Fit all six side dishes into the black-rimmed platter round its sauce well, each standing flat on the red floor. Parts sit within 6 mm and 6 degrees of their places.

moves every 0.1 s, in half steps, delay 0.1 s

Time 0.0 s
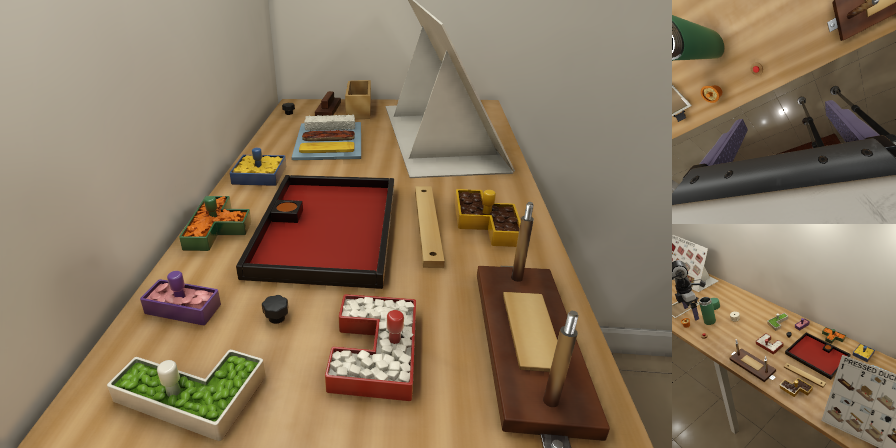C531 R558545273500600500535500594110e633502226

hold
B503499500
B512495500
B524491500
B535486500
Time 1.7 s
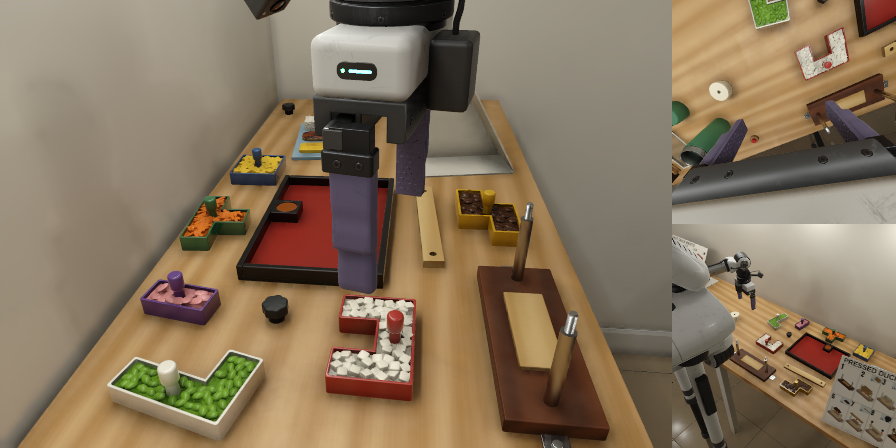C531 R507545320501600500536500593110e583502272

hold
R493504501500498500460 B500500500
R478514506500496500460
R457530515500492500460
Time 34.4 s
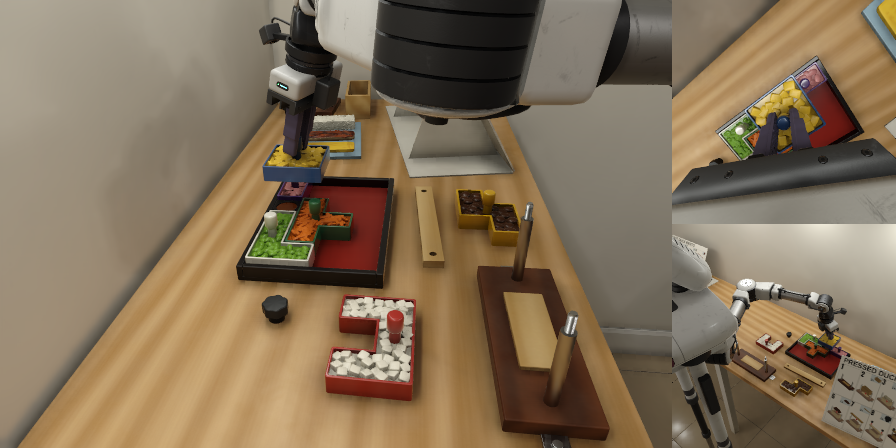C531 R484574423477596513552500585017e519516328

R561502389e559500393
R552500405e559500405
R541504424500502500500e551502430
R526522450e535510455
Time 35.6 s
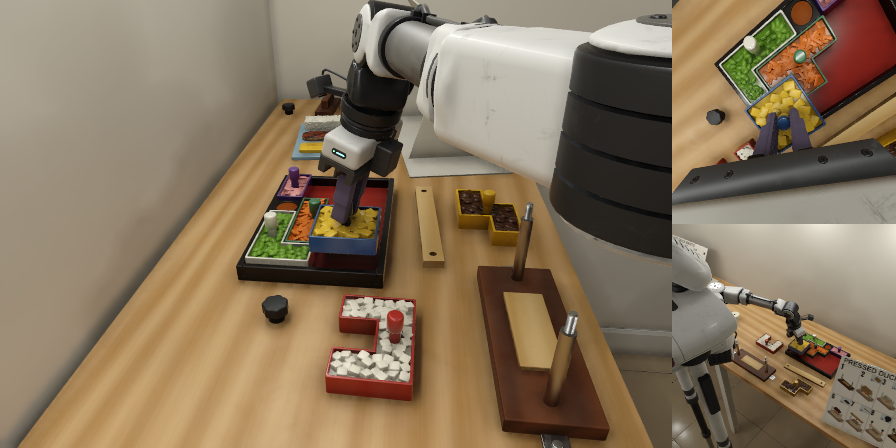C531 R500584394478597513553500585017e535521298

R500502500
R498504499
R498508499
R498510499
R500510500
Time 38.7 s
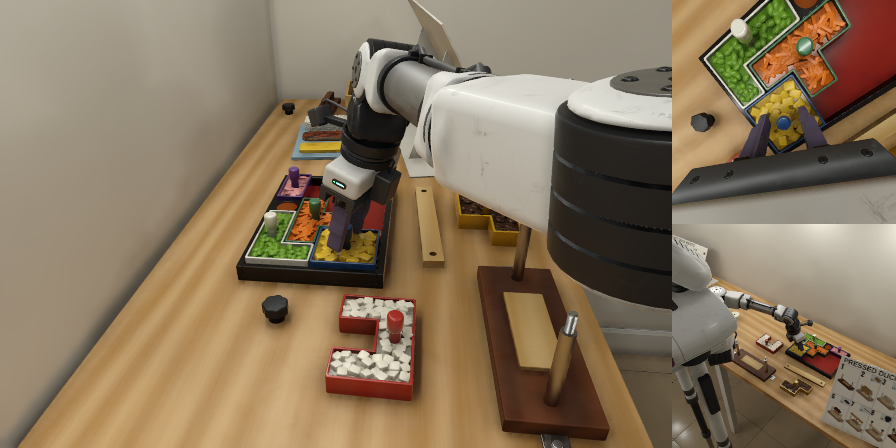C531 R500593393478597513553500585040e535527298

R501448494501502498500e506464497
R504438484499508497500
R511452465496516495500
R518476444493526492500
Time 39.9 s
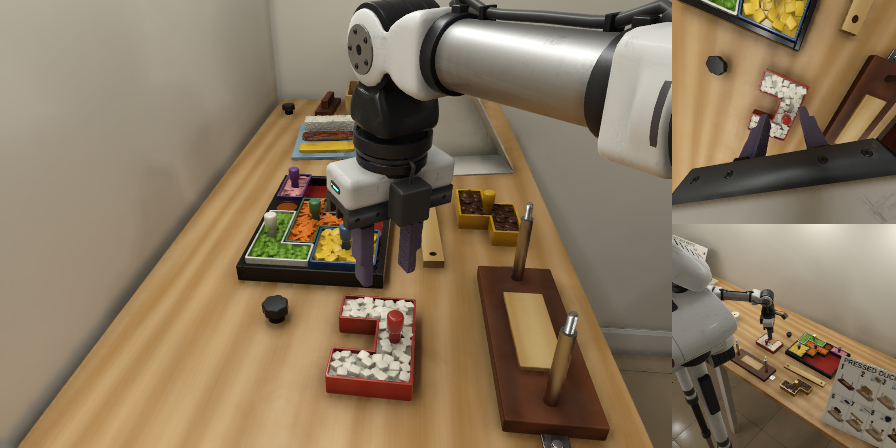C531 R511581354499600503592500540040e562518278

R503512483497508498500
hold
R500500500
hold
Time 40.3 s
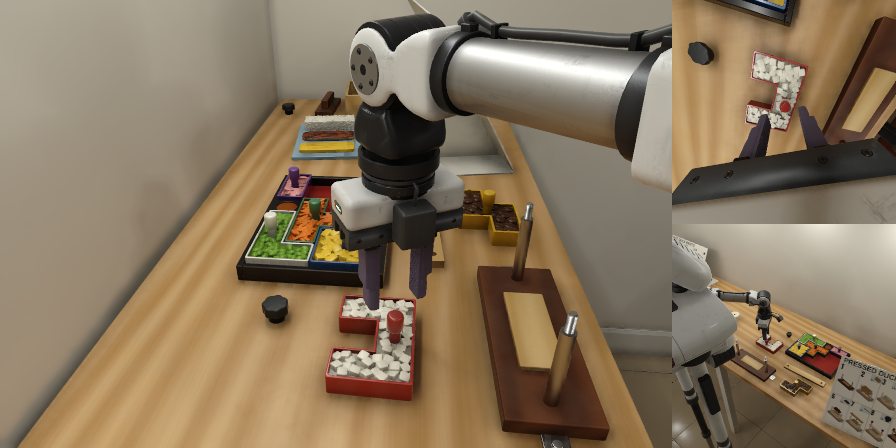C531 R512584349500600500595499532040e565518276

hold
R502510501
R502522501e497506501
R502540501e498512499
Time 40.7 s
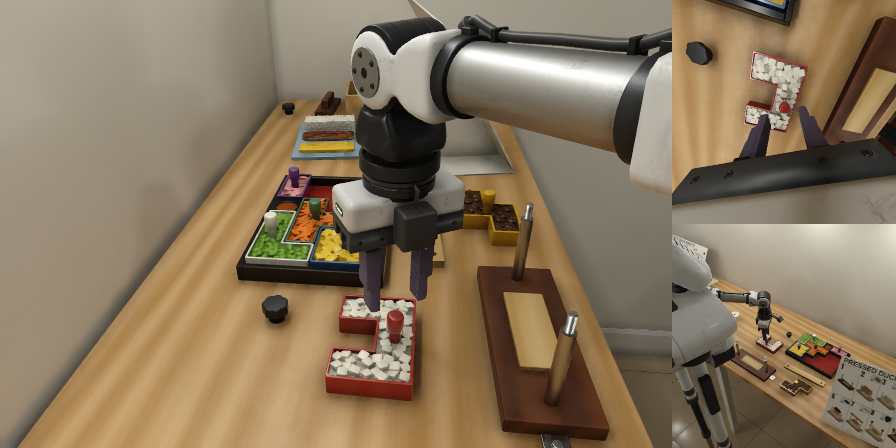C531 R513585350500600500595500532040e565518276

R500550500
R500544500
R499530502
R500516500
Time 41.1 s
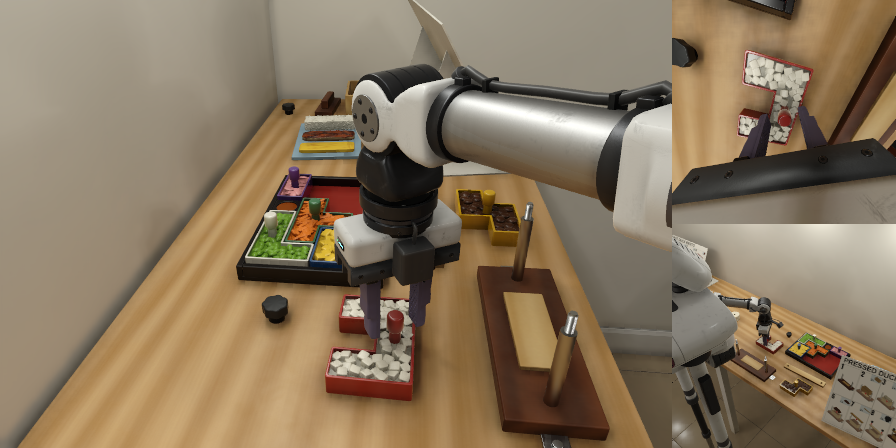C531 R513594350501600500595499533040e564522276

hold
R500500500
hold
R502496501
R500482500
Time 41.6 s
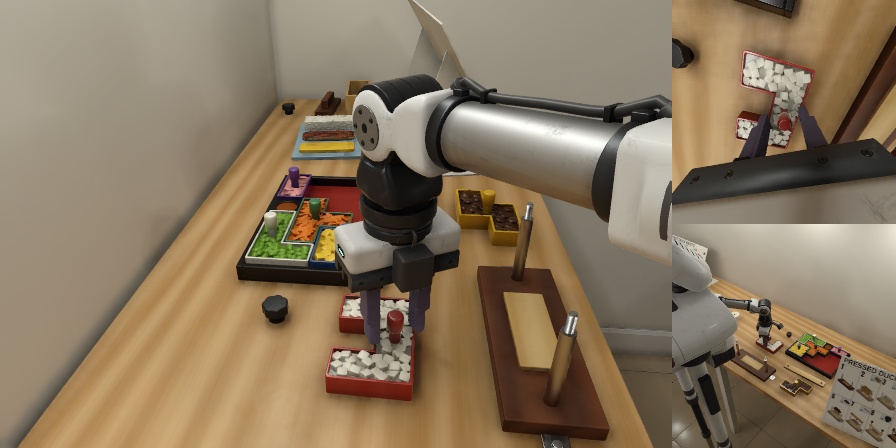C531 R513595350500600500595500533040e564523277

R500466500
R498446499
R498438499e503464502
R498460499
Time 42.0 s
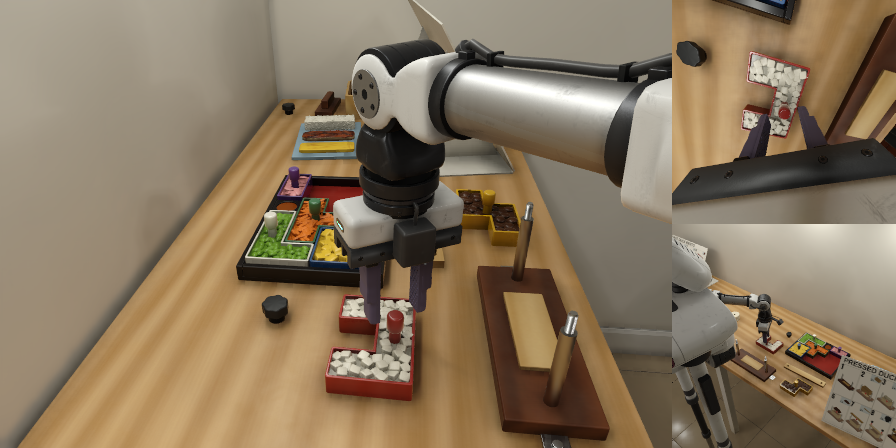C531 R513587350500600500595500532040e564520276

hold
R498502499
hold
hold
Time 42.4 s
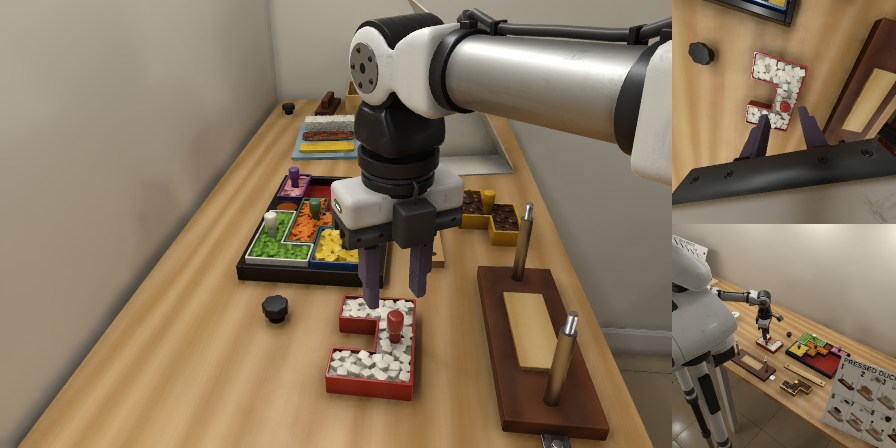C531 R512584350500600500595500533040e565517276

hold
R502510501
R502524501
R502540501
R502552501
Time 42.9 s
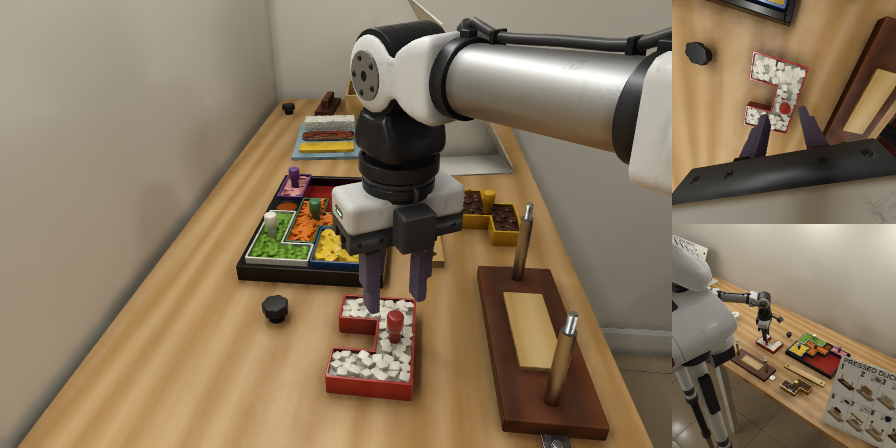C531 R512586350500600500595500533040e564518276

R500546500
R500530500
R500514500499500502500
hold
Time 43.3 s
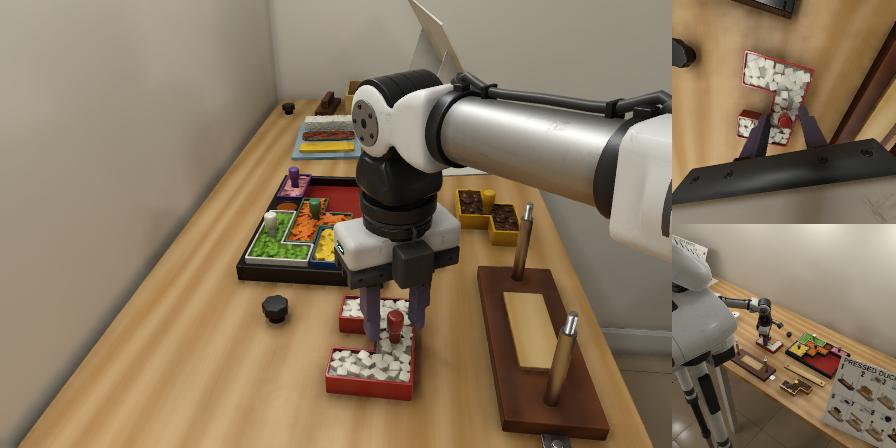C531 R513595350500600500595500533040e564524276

hold
R500500500
R500500500500500500460
hold
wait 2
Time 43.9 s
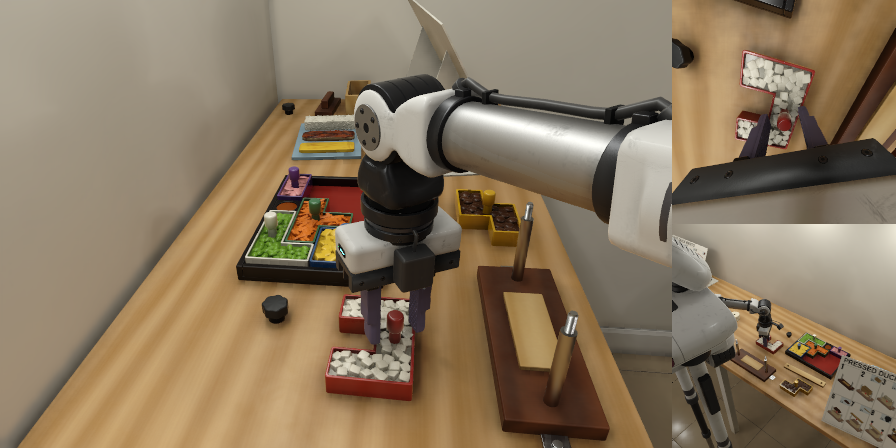C531 R513596350500600500595500533040e564524276

hold
hold
R500496500
R500480500
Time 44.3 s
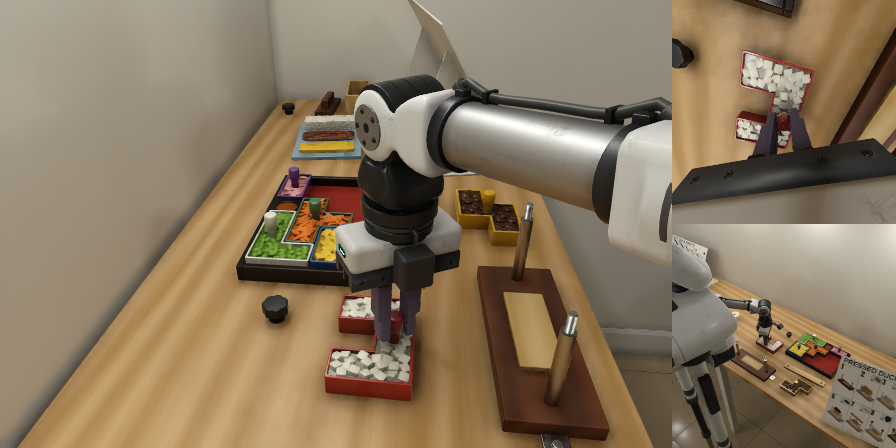C531 R513596350500600500595500533017e564524276

R500458500e502474501
R500426504500498500500e504454500
R499404513500494500500e495448509
R497416537500482500500e476454518
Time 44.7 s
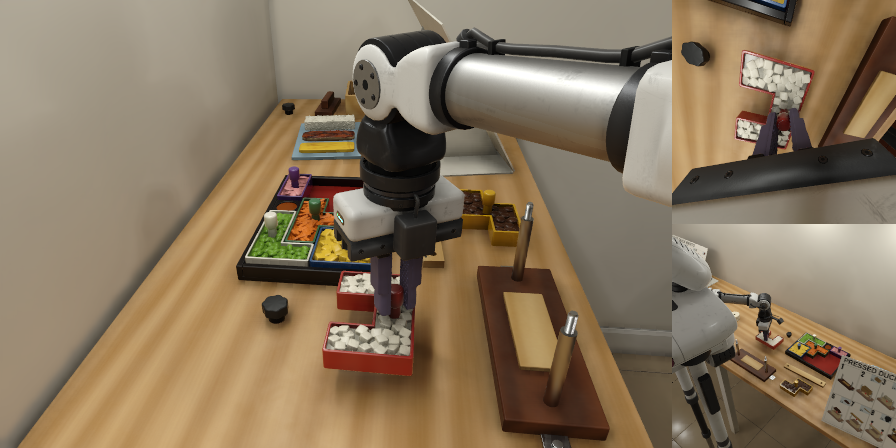C531 R513584350500600500594500534017e564519277

R493446565500468500500
R490476595500454500500
R486492618501442498500e400482574
R485500632503436499500e398478591
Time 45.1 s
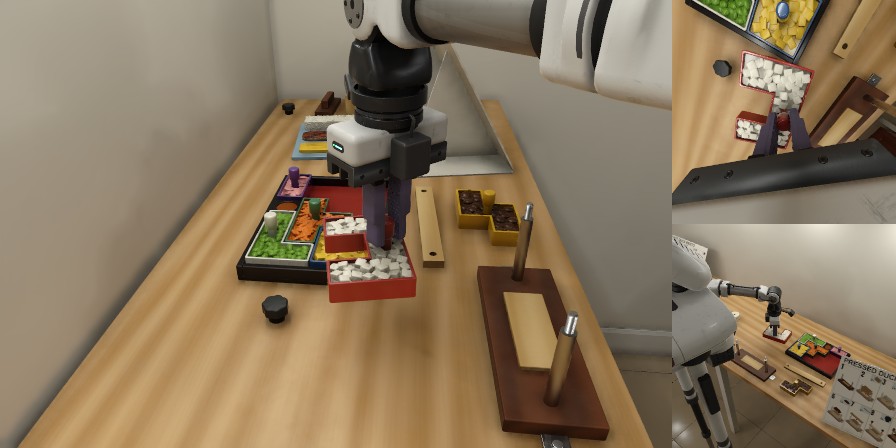C531 R511574366500600499582500557017e554511284

R486500634502434501500e403480601
R487498635502434501500e413482609
R486498634500434500500e420486616
R486498634500432500500e431490622
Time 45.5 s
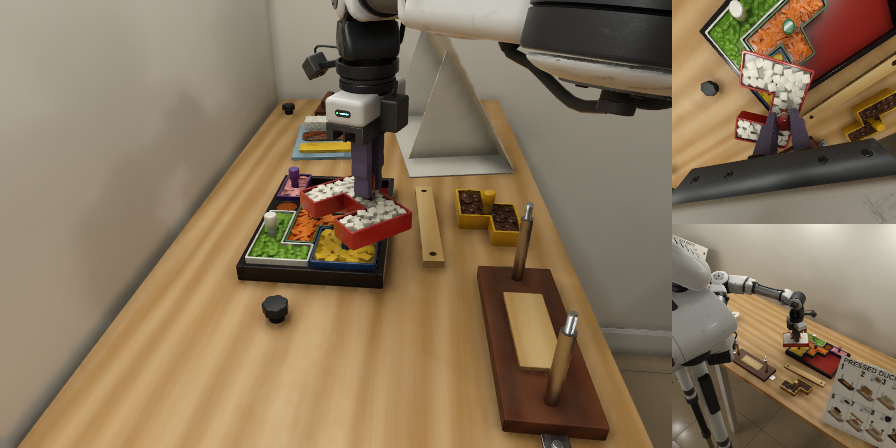C531 R508574395500600500546500589017e533507305

R486498634502432501500e443490624
R486498634502434501500e454494626
R486498630502436501500e464498624
R487500617502442501500e475502612
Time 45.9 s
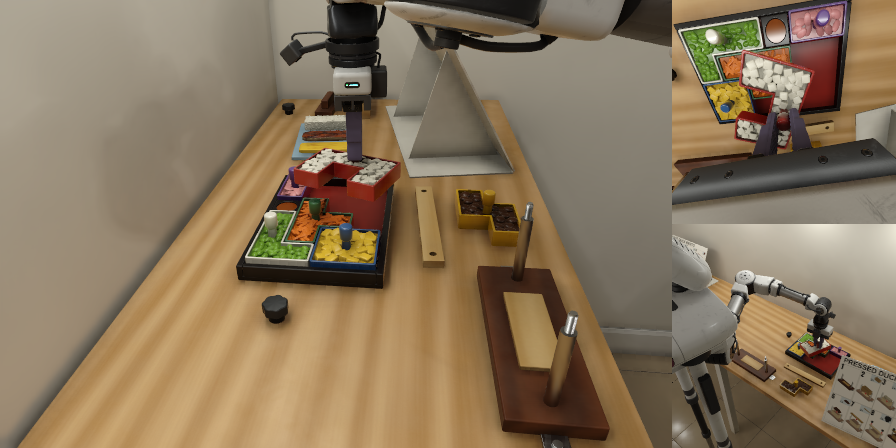C531 R504574424501600500499500600017e520505332

R490504595502450501500e486502593
R491520564500466500500e491510564
R494536535500480500500e494518535
R497542514
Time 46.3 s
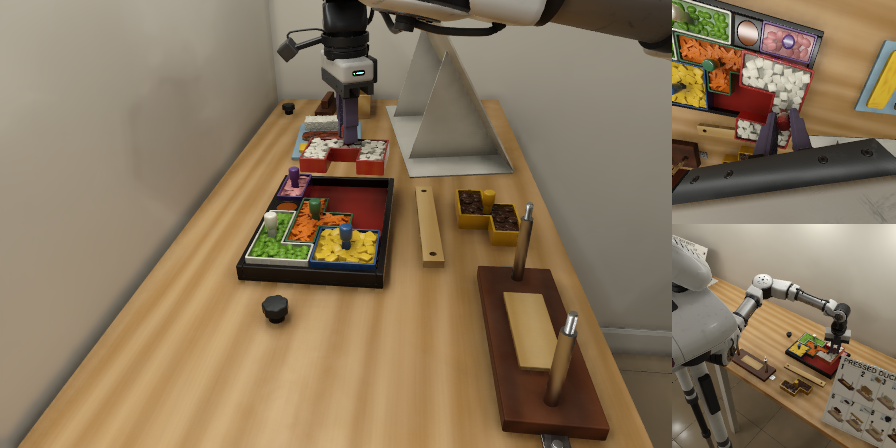C531 R502577442500600499468501595017e516506352

R498536503
R500524500
R501512498
hold
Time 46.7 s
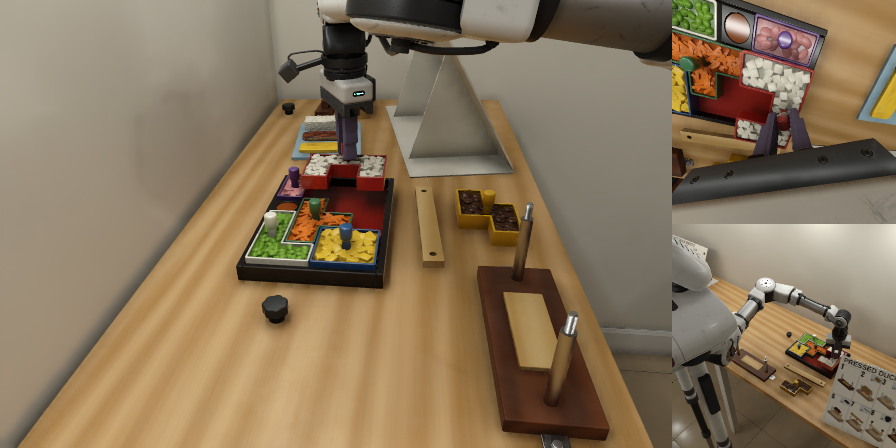C531 R502584443500600500466500594017e515510355

hold
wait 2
R502502501
R504506500
R503510499
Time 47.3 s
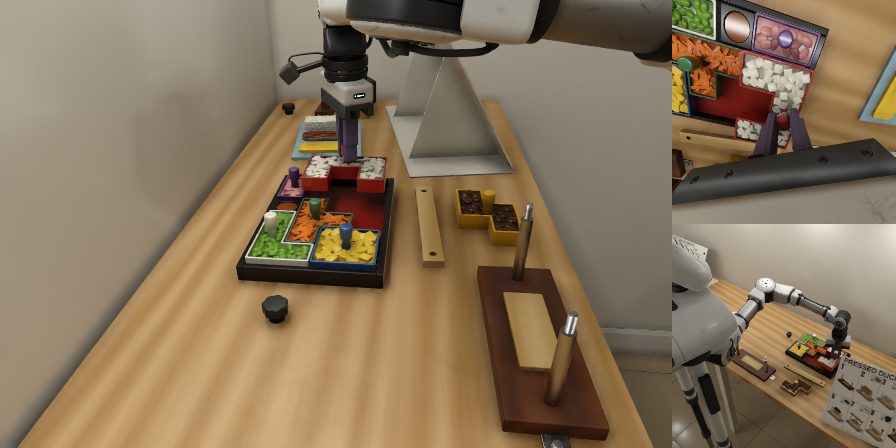C531 R502585443500600500466500594017e515510355

R501510498
R500510500
R500508500
R500508500
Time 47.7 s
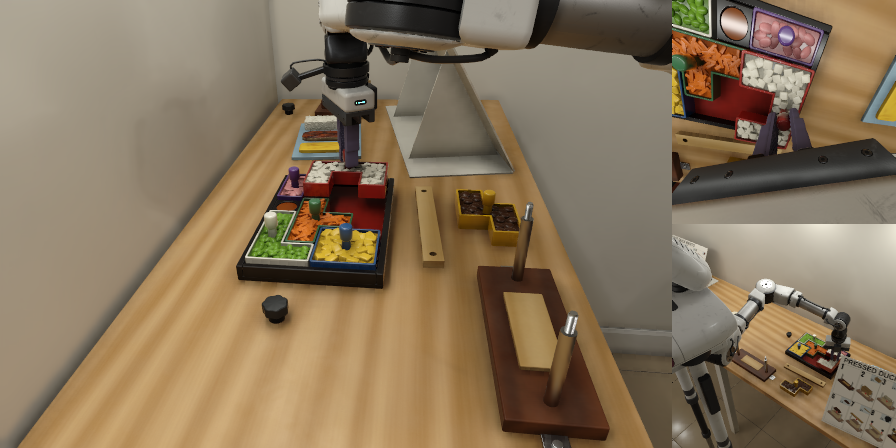C531 R503587443500600500466500594017e515512355

R500508500
R500510500
R500510500
R500508500
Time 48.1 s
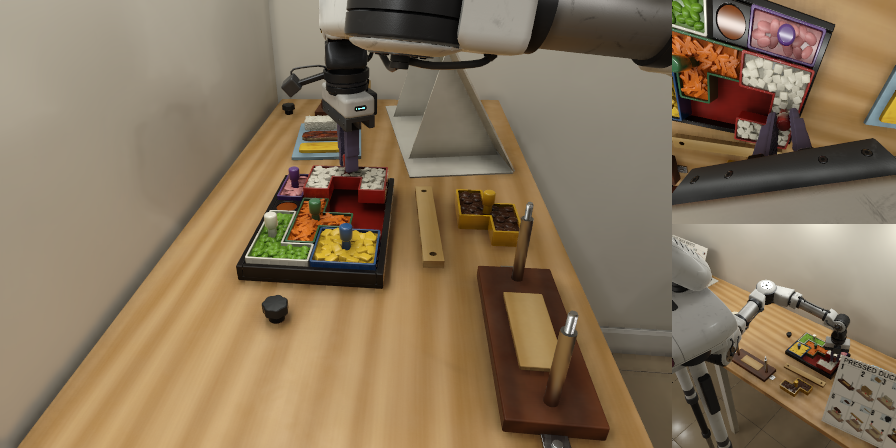C531 R503590443500600500466500594017e514513355

R502508501
R502510501e500500504
R502510501e500500504
R500508500e500500504
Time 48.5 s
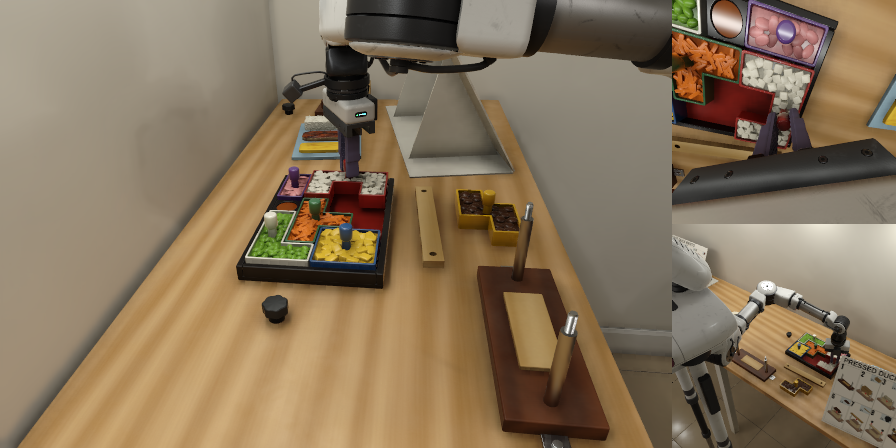C531 R503592443500600500466500594017e514514355

R500508500
hold
hold
hold
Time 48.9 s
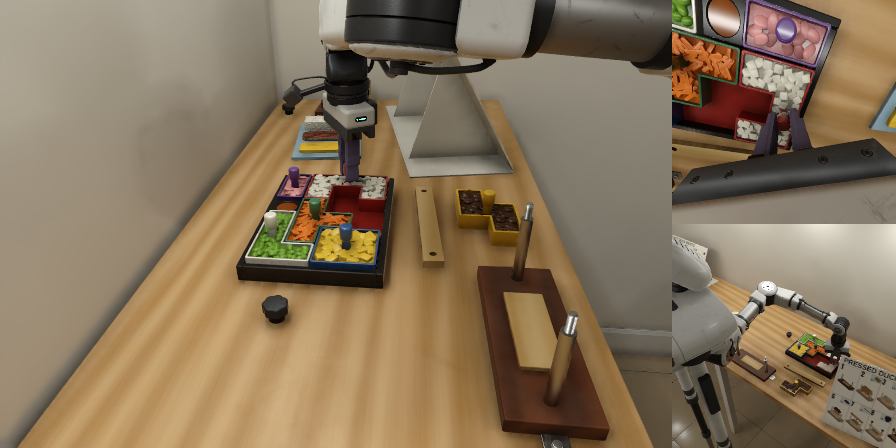C531 R503593443500600500466500594017e514514356

R500500500500500500523
hold
hold
hold
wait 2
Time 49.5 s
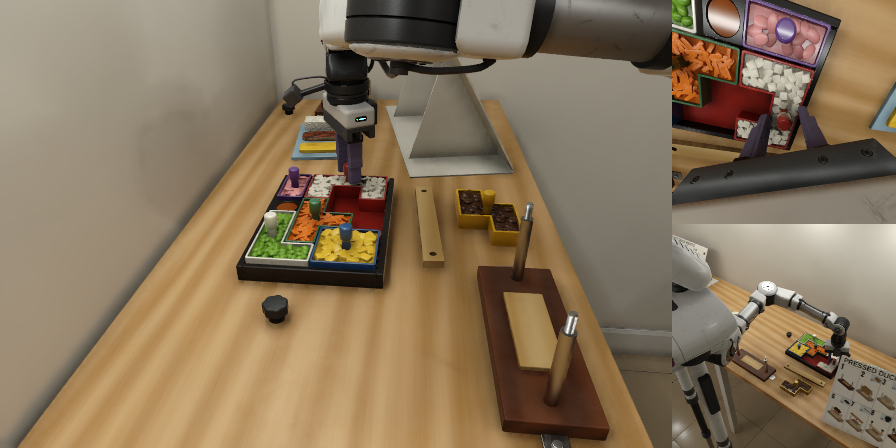C531 R503593443500600500466500594040e514514356

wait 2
R500480500
R503458499
R511440493
R524436486e509456480
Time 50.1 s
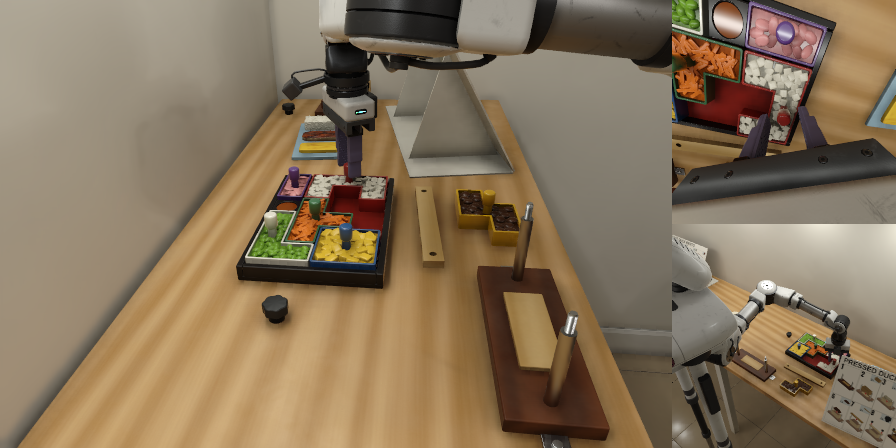C531 R503589443500600500466500594040e514513355

R550454473
R577480461
R601498447e510480450
R617502440500502500500e513476450
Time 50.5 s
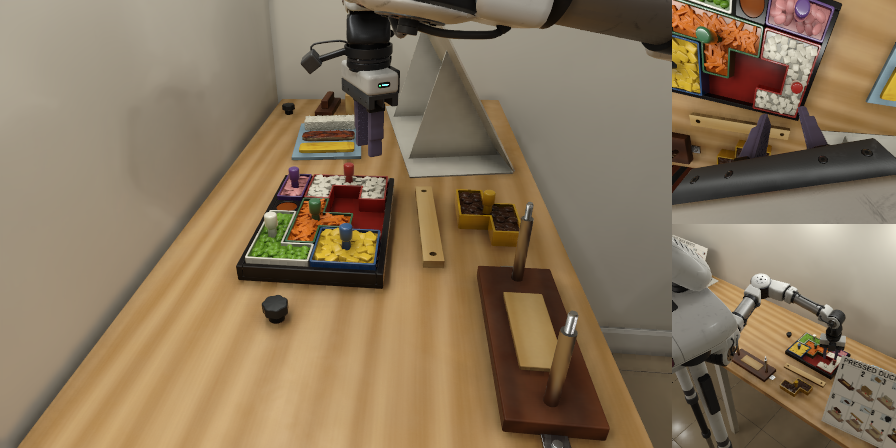C531 R513580438500600500466500594040e516505349

R623500437e514476455
R621500437e513482461
R611506443e511484472
R597510451e507488483
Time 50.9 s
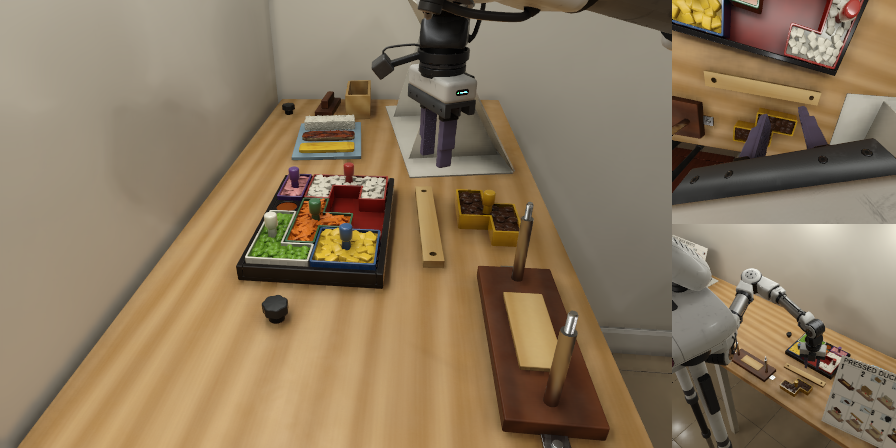C531 R538580425499600500467499594040e519501339

R571516464e503496495
R544518479499502497500
R521514491
R506506497
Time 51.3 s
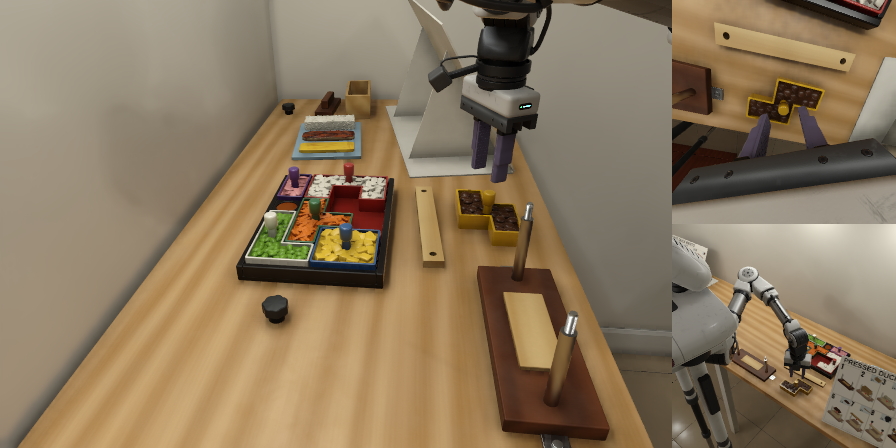C531 R554583417499600500468500595040e520499337

hold
R500500500
hold
R501510503
R500522504
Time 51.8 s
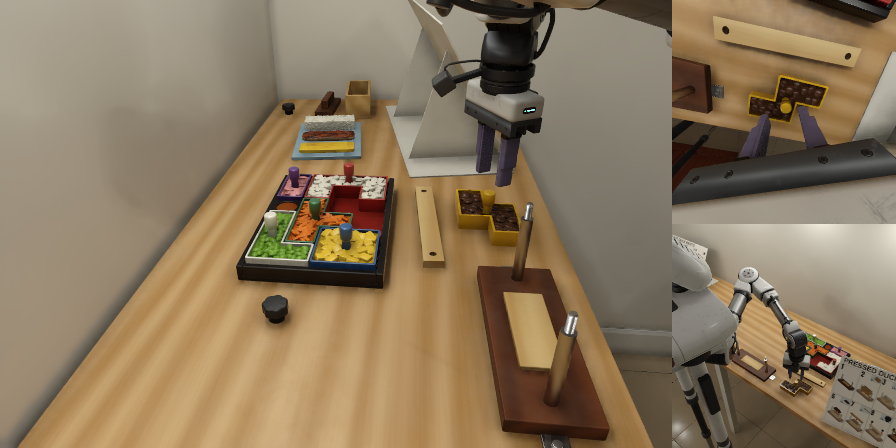C531 R555583417500600500468500595040e520500337

R500540504
R499552502
R500546500
R500532500e494512510
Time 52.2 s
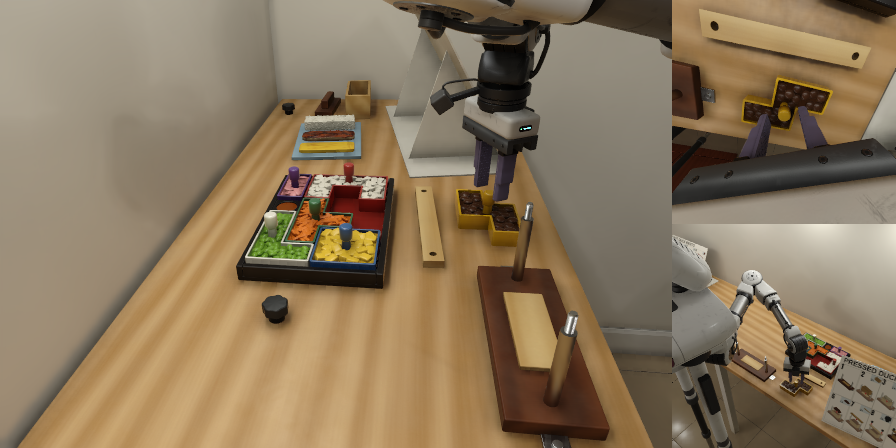C531 R555591417500600500468500595040e518504340

R500516500
hold
hold
hold
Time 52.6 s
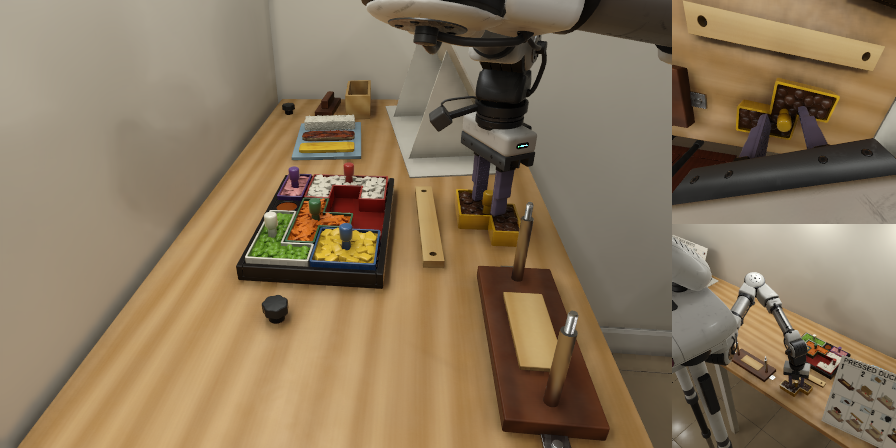C531 R554596417500600500468500595040e517506341

R500498500500500500460
hold
hold
hold
hold
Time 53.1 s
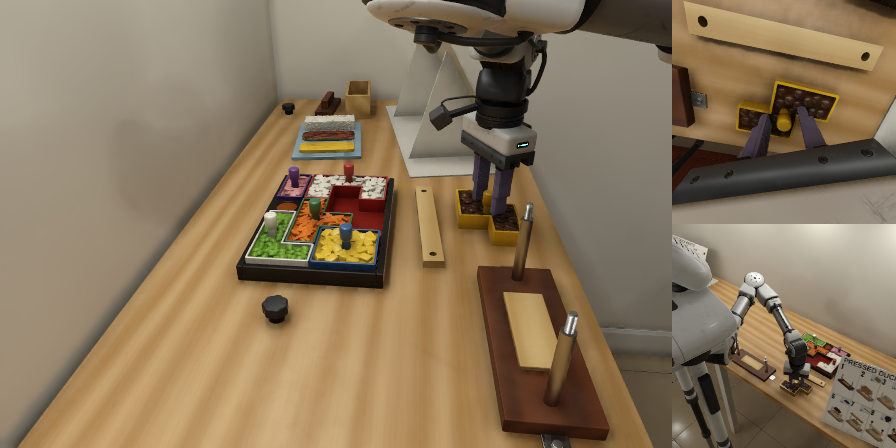C531 R554595417500600500468500595031e517506341

hold
hold
hold
R500490500
R500472500
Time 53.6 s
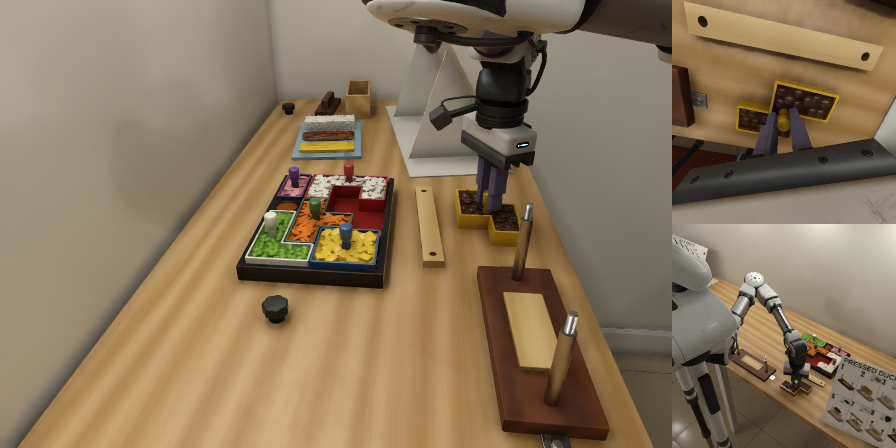C531 R554595417500600500468500595017e517506341

R498442499
R493412501
R476408502
R450430504e511494465
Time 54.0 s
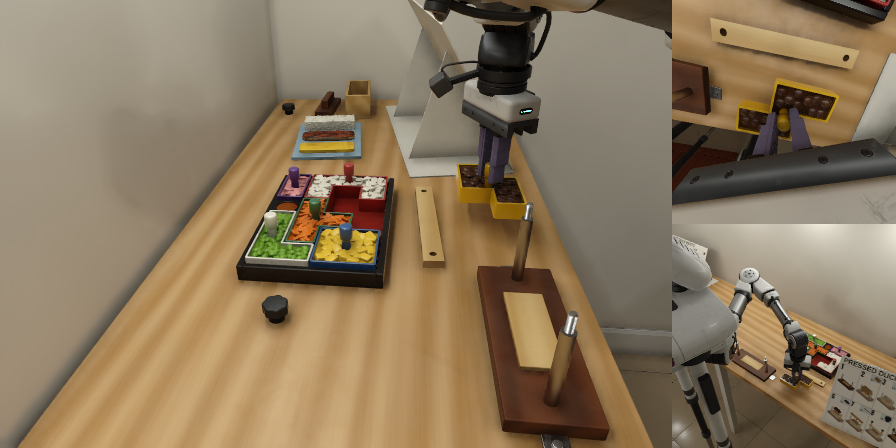C531 R553581417500600500468500595017e519501338

R419460505e503524463
R390484507
R373496508
R366500509501502503500
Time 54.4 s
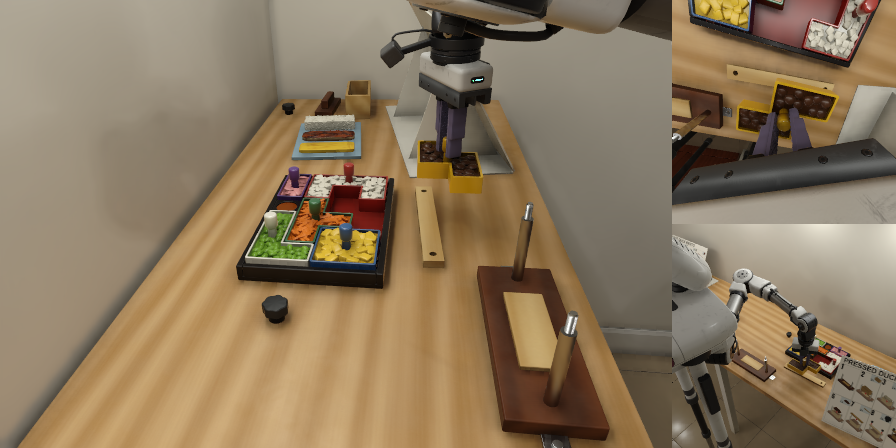C531 R535574418501600500468500595017e521503330

R373502508e496514502
R390502507e495508509
R418512506
R449532505
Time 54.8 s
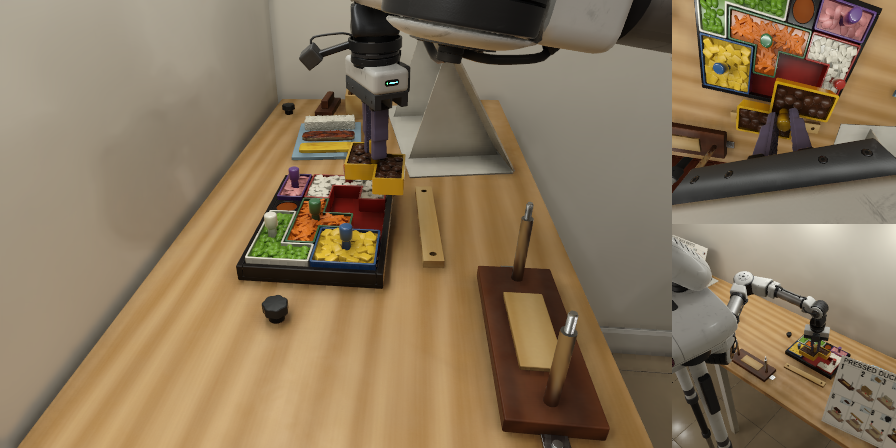C531 R510574420501600500469500595017e520506330

R473544503
R490542501
R498530499
R502516501
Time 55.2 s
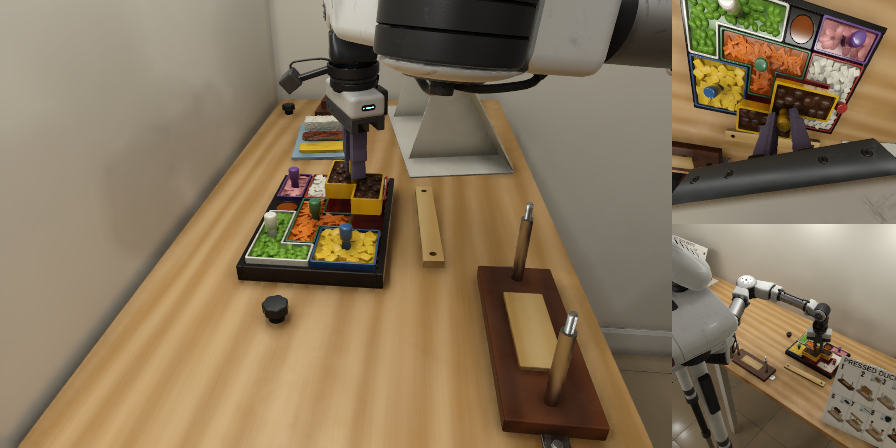C531 R505583420500600500469500595017e518512331

R500506500
hold
R500500500
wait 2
R500500500
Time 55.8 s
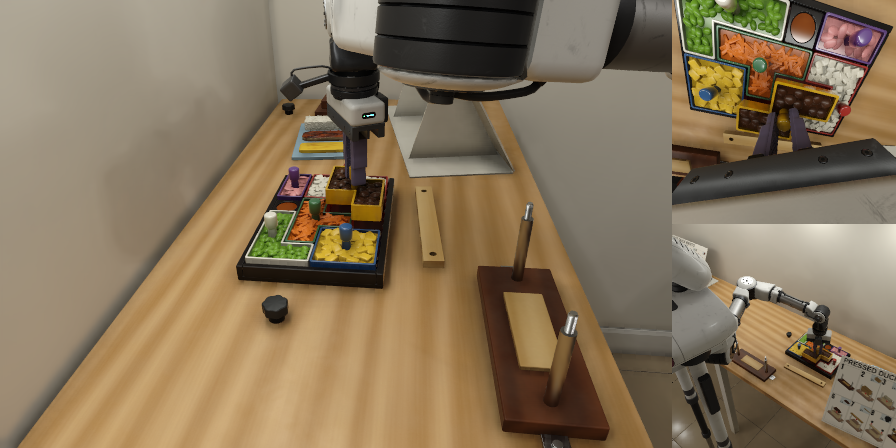C531 R505584420500600500469500595017e518513331

R500504500
R500508500
R502510501e500498500
R500510500
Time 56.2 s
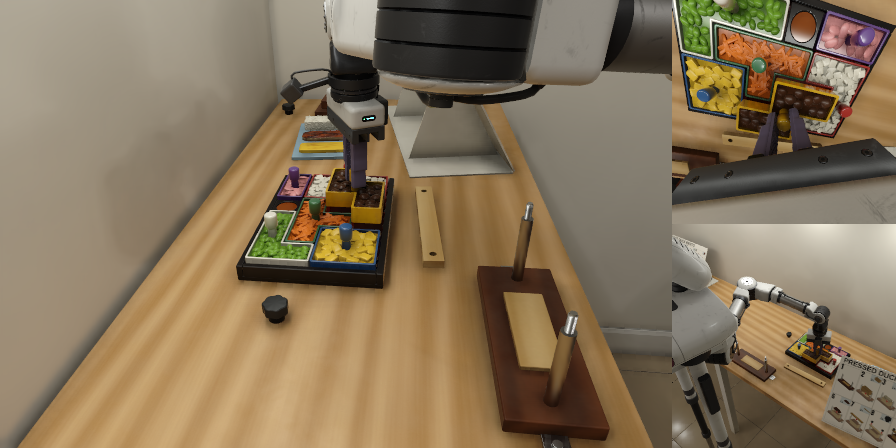C531 R505586420500600500469500595017e518514332

R500510500
R500510500
R500510500
R500510500
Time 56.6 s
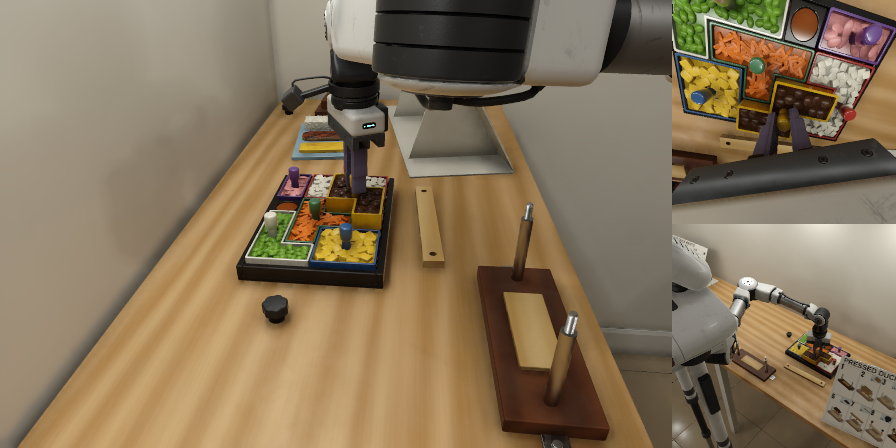C531 R505588420500600500469500595017e518514332

R500510500
R500510500
R500510500
R500508500
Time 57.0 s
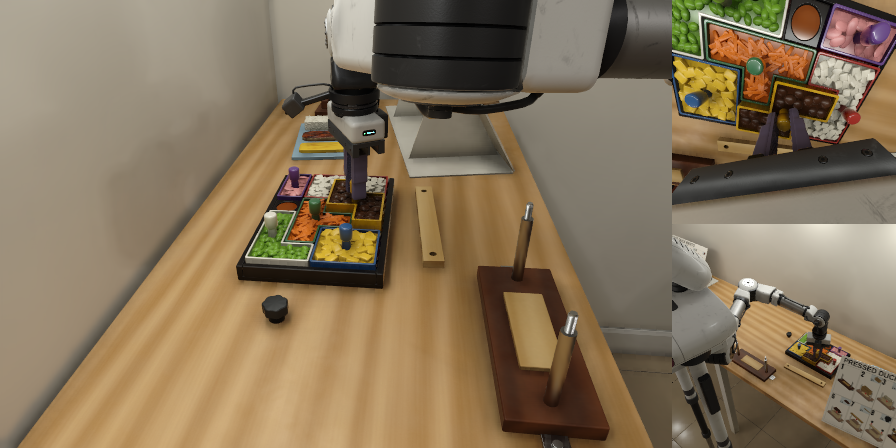C531 R505591420500600500469500595017e518516332

R500508500
R500510500
R500510500
R501508498
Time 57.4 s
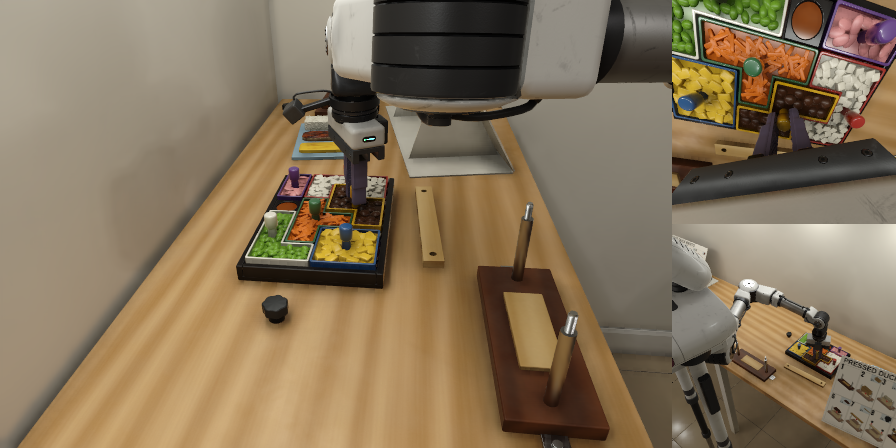C531 R505593420500600500469500595017e517517332

hold
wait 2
R500502500500500500523
hold
hold
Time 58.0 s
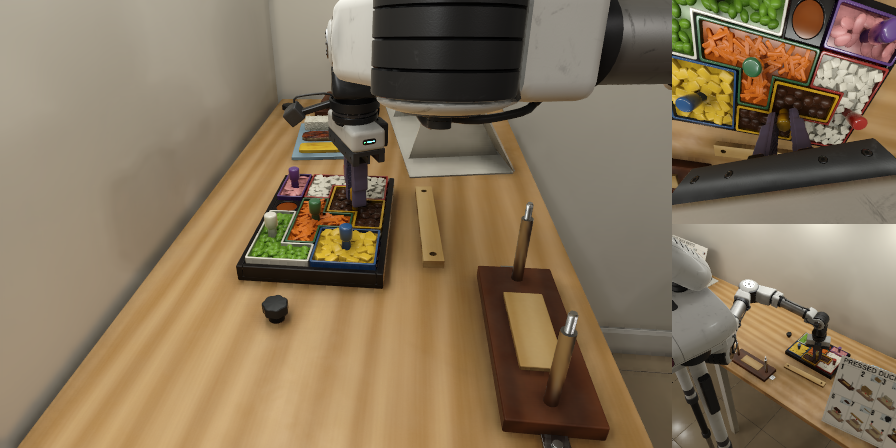C531 R505593420500600500469500595017e517517332

hold
hold
hold
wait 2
R500478500
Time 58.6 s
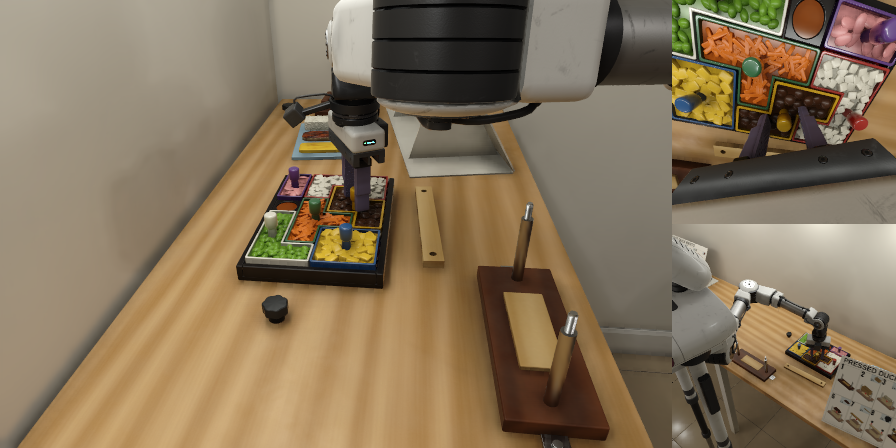C531 R505594420500600500469500595040e517518332

R501452498e506468494
R508416493e510450490
R521392487e517440482
R544378472e526436466
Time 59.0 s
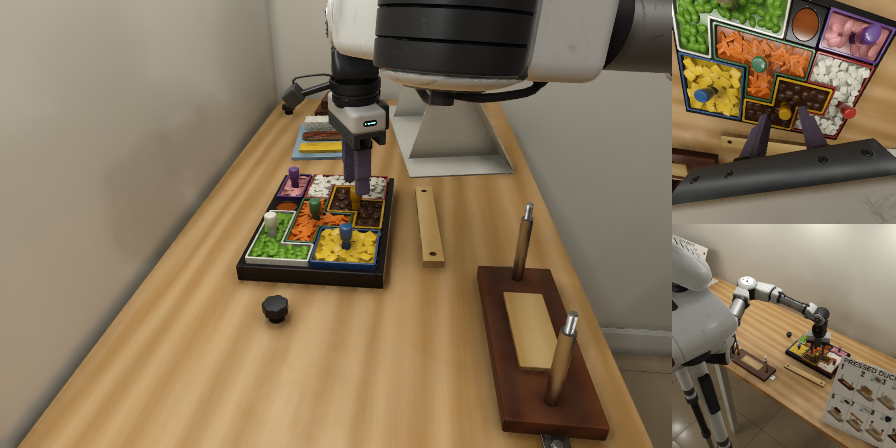C531 R505584420500600500469500595040e518512331

R558382462e533438459
R551406467e529450466
R533438478
R518470489
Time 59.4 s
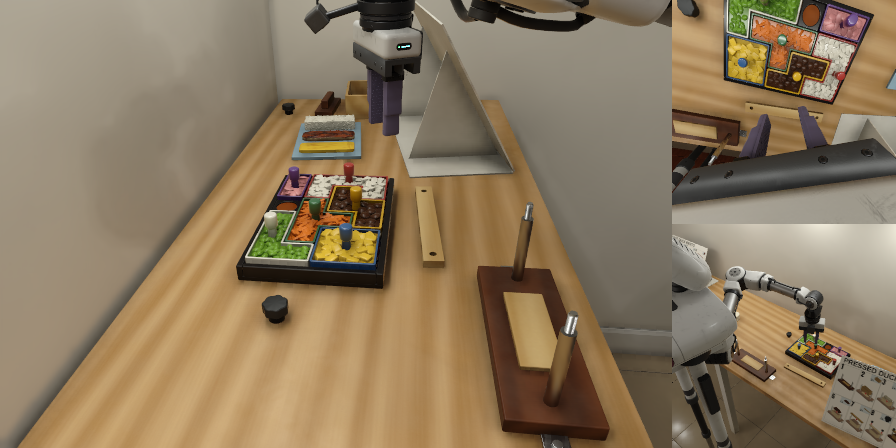C531 R515560413499600501469499595040e525499323

hold
R500500500498500499500
hold
hold
